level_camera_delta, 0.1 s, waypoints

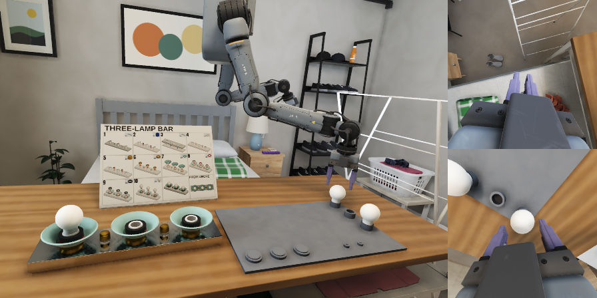R 471 342 905, 0 100 0, -87 0 49, 69. L 454 176 1551, 48 87 9, -12 17 -98, 14. Base. Camera 446, 2 26 97, 100 -8 0

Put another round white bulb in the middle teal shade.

R500530500500500500500 L500500500 B500500500
